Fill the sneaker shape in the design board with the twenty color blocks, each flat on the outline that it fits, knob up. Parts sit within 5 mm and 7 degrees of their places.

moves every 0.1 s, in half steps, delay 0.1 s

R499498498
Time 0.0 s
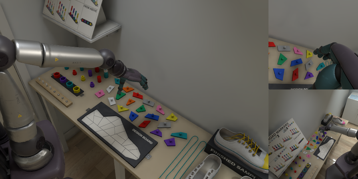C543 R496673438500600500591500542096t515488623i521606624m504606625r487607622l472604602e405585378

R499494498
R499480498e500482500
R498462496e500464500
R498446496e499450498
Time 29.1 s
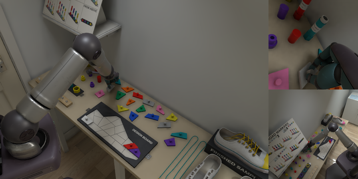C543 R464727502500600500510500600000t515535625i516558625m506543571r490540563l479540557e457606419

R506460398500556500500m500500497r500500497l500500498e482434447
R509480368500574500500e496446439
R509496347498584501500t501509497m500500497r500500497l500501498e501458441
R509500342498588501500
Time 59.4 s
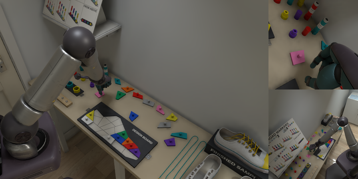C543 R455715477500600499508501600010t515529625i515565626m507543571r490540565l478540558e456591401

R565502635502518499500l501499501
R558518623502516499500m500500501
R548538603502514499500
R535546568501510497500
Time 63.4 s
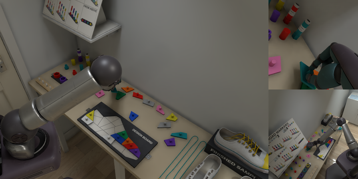C543 R469719485506597523507476597001t515535625i516557626m507545565r490542557l478541552e477610387

R478500334485466497500
R478498334484466499500
R478498334485466501500
R477500337485466501500e471506346
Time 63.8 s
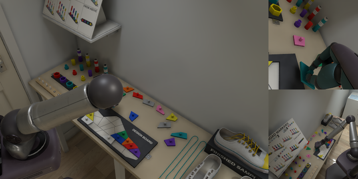C543 R465719456505599515486486598001t515535625i516557626m507545565r490542557l478541552e478608361

R478504347485468501500e462508364
R481510366486472503500e461504394
R487518405484480504500e476504440
R492524441485486506500e494502483
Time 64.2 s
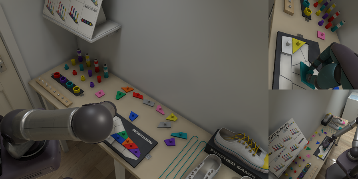C543 R461719428502600507467494594001t515535625i516557626m507545565r490542557l478541552e472609335

R496520475
hold
R498502496
hold
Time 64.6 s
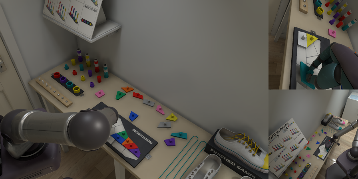C543 R460723420500600501462499592001t515535625i516557626m507545565r490542557l478541552e471609333

hold
R500508496513502507500
R499518494527502513500
R501522493527502513500
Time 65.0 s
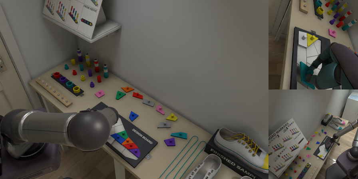C543 R460723420499600502462497592001t515535625i516557626m507545565r490542557l478541552e471611331

R500518496
R498514496
R495512496t501507498i501493498
R497508495t500502499i500498499
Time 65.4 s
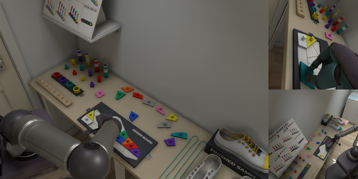C543 R460727420493599514463484592001t515535625i516557626m507545565r490542557l478541552e471626319

R498504496t500499500i500501500
Rt500497500i500503500
R498498501t500495500i499505500
R498478501t500492500i499509499m500499503r500498503l500499503
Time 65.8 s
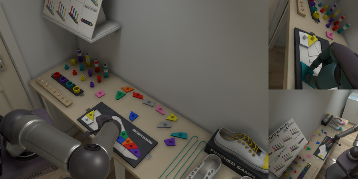C543 R460728419493599514463484592004t515533625i516558627m507545565r490542557l478541552e471627319

R497460504500498500500t500497499i499506499m500499505r500497504
R495454516500496500500m500501504r500499506
R491464536499492498500m500501504r500500505l501498503
R486478574498482496500t500501500i500499500m500500502l501498503
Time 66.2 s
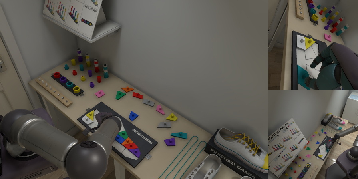C543 R460724419493599514463484591012t515527625i515565625m507544569r490540561l478540554e470623319

R482490610497474495500m499500502r500500502l501499503
R479496639496470493500m499500502r500500502
R476500651495468491500
R475498657495466491500m500500502l500500501
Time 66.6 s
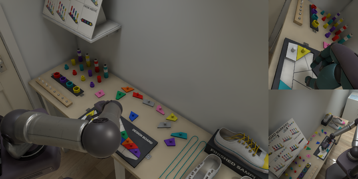C543 R458720434493599512452487587011t515529624i515565626m506544571r490540565l479538558e479620339

R473498658496464493500
R473498658495464494500
R474500655495466494500m500499501l500501501
R475502643495468494500
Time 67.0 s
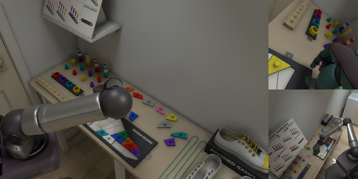C543 R453720466496600506431493572011t515529624i515565626m506544573r490540566l479538559e485622371

R478506624495472494500
R484514587495480496500
R491520552495488496500
R495516521496496497500
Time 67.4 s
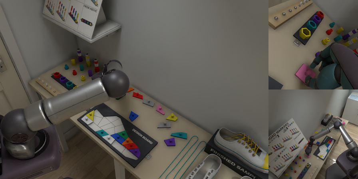C543 R449722489499600502419498559010t515529624i515565625m506543574r490540566l479539560e482629397

hold
R499500498
hold
hold
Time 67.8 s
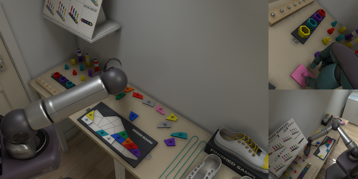C543 R449724492500600500418500558010t515529624i515565625m506543574r490540566l479539560e481631401

hold
R499508498
R498518496
R498526496
R499528498t500505500i500495500
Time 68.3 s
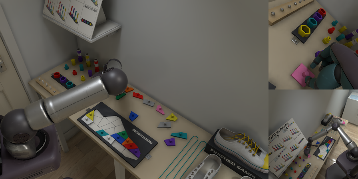C543 R449725492500600500418500558010t515529624i515565625m506543574r490540566l479539560e481632402

R499522498
R499516498i501494500
Rt500504500i501494500
R499502498t500504500i501494500
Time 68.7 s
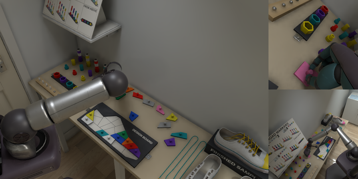C543 R449730492500600500418500558004t515533624i515561626m506543574r490540566l479539560e481635402

Rt500500499i500498500
R500496496t501504499i501494498m500500499r500500499l500500499
R500478496t501507498i501492497m500500497r500500497l500500497
R500456496500504500500i501494497
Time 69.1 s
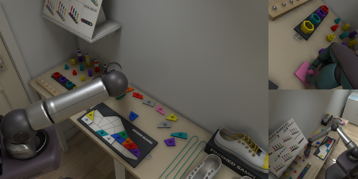C543 R449730492500600500418500558002t515533624i516557626m506543574r490540566l479539560e481635403

R503440489500514500500t501509498i501493498m500500497r500500497l501500497
R509440478500530500500m500500497r500500497l501501498
R515458463500550500500m500500497l501501498
R519478454500566500500t500507498m500500497r500500497l500500498
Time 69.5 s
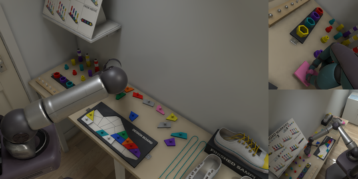C543 R450722490500600500423500564000t515535624i516557626m506543570r490540562l479540556e481627399

R523494448500576500500
R524498445500582500500i501492497m500500497r500501497l500500498
R525500443500584500500
R525498443500584500500
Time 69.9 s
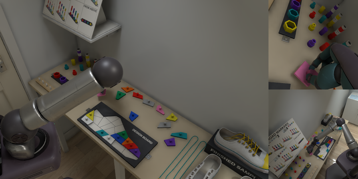C543 R454719482500600499459500591001t515535624i516557626m506544567r491540559l479540554e476610392

R525498444502582499500m500501498r499501499l500501499
R526496446501584497500
R528498445499584498500
R528496445499584498500
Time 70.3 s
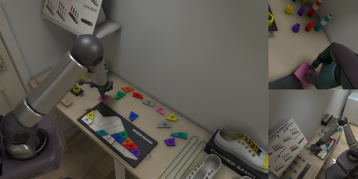C543 R458720472499600500510500599001t515534624i516557626m506544565r490542558l479541552e461593397

R527496443499584498500
R525496444499584498500
R525498444499584498500
R525500444499582498500e416492552
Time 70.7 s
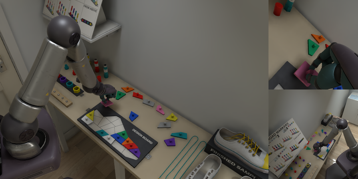C543 R463719462499600500559500581001t515534624i516557626m506545564r490542558l478541552e442585408

R524500445497582499500e422498549
R524500445497582499500
R522500446498584501500
R522502446500584500500
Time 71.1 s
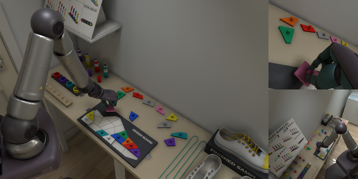C543 R469719452500600500592500540001t515534624i516557626m506545564r490542558l478541552e429583416

R522502446500582500500
R522502446498582501500
R522504446498582501500
R522502446498584501500
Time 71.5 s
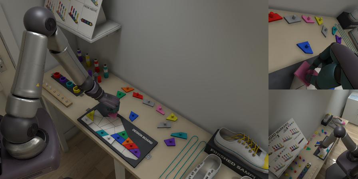C543 R473719442501600501599499489001t515534624i516557626m506545564r490542558l478541552e423585420

R522502446498584501500
R522502446499582503500
R521512449501574502500
R517522455501564502500
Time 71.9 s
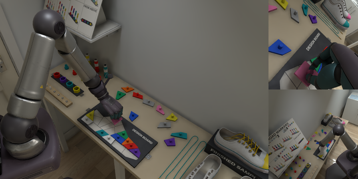C543 R478719433500600500580500440001t515534624i516557626m506545564r490542558l478541552e431587420

R511530469500546500500
R506532481500526500500
R503524492500512500500
hold
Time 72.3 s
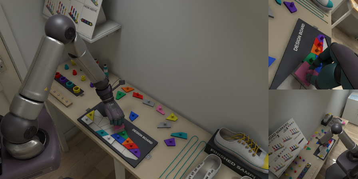C543 R480724427500600500557500418001t515534624i516557626m506545564r490542558l478541552e438592421

hold
hold
R499500498500498500500
R500502496500496500500
R500508496
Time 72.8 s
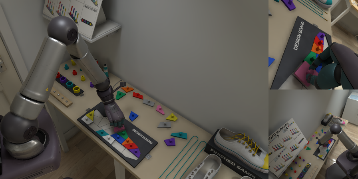C543 R480726426500600500556500417001t515534624i516557626m506545564r490542558l478541552e439593422

R500512496
R503512496
R504510495t501506498i501494498
R504508495t500502499i500498499
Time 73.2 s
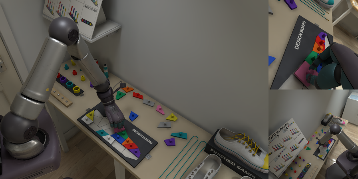C543 R480727426500600500557500418001t515534624i516557626m506545564r490542558l478541552e439594423

Rt500499500i500501500
Rt500497500i500503500
R499496498t500495500i499505500
R499476498t500494500i499507500m500501503r500500502l500499503e486484491
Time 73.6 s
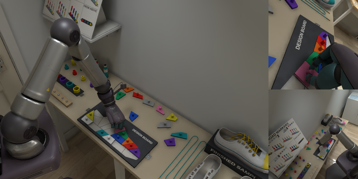C543 R481729426500600500557500418004t515533624i516558626m506545564r490542558l478541552e440595424

R505452497500498500500t500497500i499505500m500501504l500499504
R526428493500494500500m500499506r500499506l500499503
R554422491500488500500t500501500m500499504
R595444487500482500500r500499505l500500502
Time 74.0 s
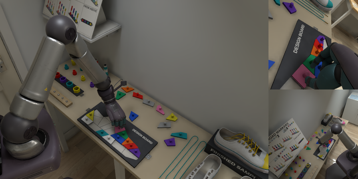C543 R483722426500600500558500419012t515528624i515565626m506545568r490541561l478540556e438590420

R627472484500476500500m500500502r500500502
R650492482500472500500m500500502r500500502e557520480
R658498480502468499500m500500502l501500502
R660498479501468497500m500500502
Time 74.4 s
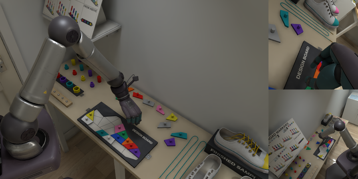C543 R503715423499600500569500427011t515529624i515565626m507544572r490541565l478540557e444589412

R660498479501468497500
R660498479501468497500m500500502l500499501e577546463
R658502480502468499500e578554460
R646520482502470499500
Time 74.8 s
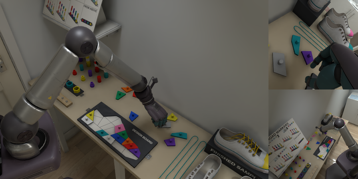C543 R532715420499600500582500442011t515529624i515565626m507544574r490541566l479540559e458595406

R624538484502476499500
R585548490501482497500
R548546493501490497500l501500500
R520530499
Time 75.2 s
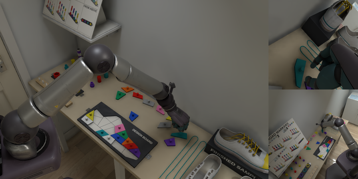C543 R556720417499600499590501456011t515529624i515565626m507544574r490541566l478539560e471607400

R504514500
hold
hold
hold
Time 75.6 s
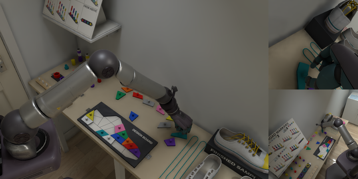C543 R558724417500600500591500458011t515529624i515565626m507544574r490541566l479539560e473611400

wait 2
R499500498500488500500
R499500498500478500500
R499502498500474500500
R499504498500476500500
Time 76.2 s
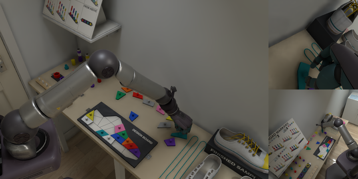C543 R558724417500600500593500463011t515529624i515565626m507544574r490541566l479539560e473610399

R499512498500484500500
R498518496
R498524496
R499524498t501505500i501494500
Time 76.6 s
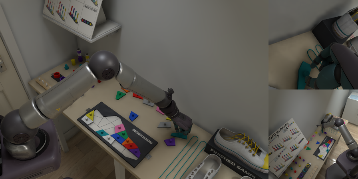C543 R558726417500600499596500474011t515529624i515565626m507544574r490541566l479539560e474611398

R499520498
R497514499502500499500t500505500i501494500e502512513
Rt500504500i501494500
Rt500504500i501494500
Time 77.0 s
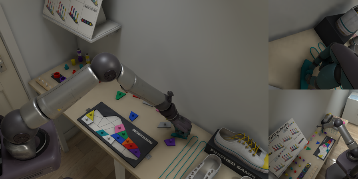C543 R558730417500600500596500474003t515533624i516559626m507544574r490541566l479539560e475613399

Rt500502499i500496499
R499496498t501507498i501493497m500500497r500500498l500500498
R499478498500498500500t501508497r500500497
R496458497500496500500t501510497i501492497m500500497l501500497
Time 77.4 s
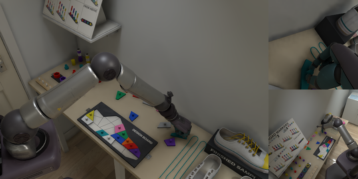C543 R558730417500600500597500474002t515534625i516557626m507544574r490541566l479539559e474613400

R487440493500486500500m500500497r500500497
R476440488500472500500t500508498i501491497m500500497r500500497l501501497
R459456481500452500500m500500497
R444478475500436500500m500500497r500500497l500500498
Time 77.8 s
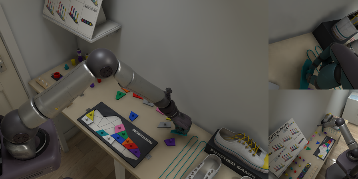C543 R557722416500600500598500482001t515535624i516557626m507544570r490540562l479539556e472606395

R434494471500424500500t501508498m500500497l500501498
R429498471501418502500e485466458
R426500470501416502500m500500497r500501498e495474442
R427500468501418502500e501480432
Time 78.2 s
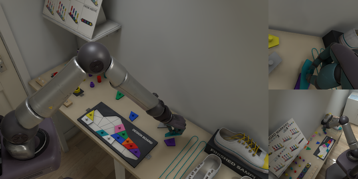C543 R548719412501600499598499519001t515535624i516557626m507544567r490540559l479540553e468597390

R427502468503418501500e503486445
R428500469503418501500
R428500469501418502500r500501499l500501499
R428500469501418502500
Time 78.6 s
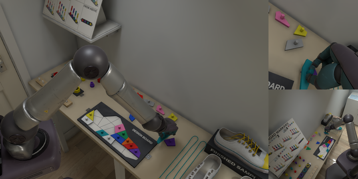C543 R533719406500600500571500570001t515535624i516557626m507544564r490541558l479541553e468594379

R430500468500416500500
R430500468500416500500
R432500468501416502500e508508489
R433500469501418502500e507510496
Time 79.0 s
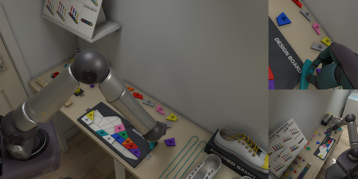C543 R520719401501600500527500596001t515535624i516557626m507544564r490542557l478542552e468594374

R433500469501418502500e507510501
R431500470500418500500e505508502
R431500470500416500500e505504506
R434502471500418500500e504504512
